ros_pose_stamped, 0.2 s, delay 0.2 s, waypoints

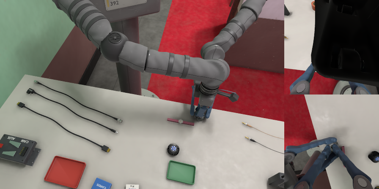R 545 171 39, 0 0 -100, 85 -53 0, 8. L 549 171 33, 62 -40 -67, -53 -85 1, 44. Camera 913 -186 820, -55 16 -82, 31 95 -2
right_pose: {position: {x: 0.5453, y: 0.1710, z: 0.0395}, orientation: {x: 0.874, y: 0.486, z: 0.001, w: 0.001}}
right_gripper: {position: 0.0079}
left_pose: {position: {x: 0.5487, y: 0.1712, z: 0.0332}, orientation: {x: 0.880, y: -0.248, z: 0.387, w: 0.116}}
left_gripper: {position: 0.0443}

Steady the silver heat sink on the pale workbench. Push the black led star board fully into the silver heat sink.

right_pose: {position: {x: 0.5414, y: 0.1715, z: 0.0375}, orientation: {x: 0.871, y: 0.491, z: -0.002, w: -0.001}}
right_gripper: {position: 0.0089}
left_pose: {position: {x: 0.5489, y: 0.1706, z: 0.0335}, orientation: {x: 0.881, y: -0.246, z: 0.387, w: 0.115}}
left_gripper: {position: 0.0341}
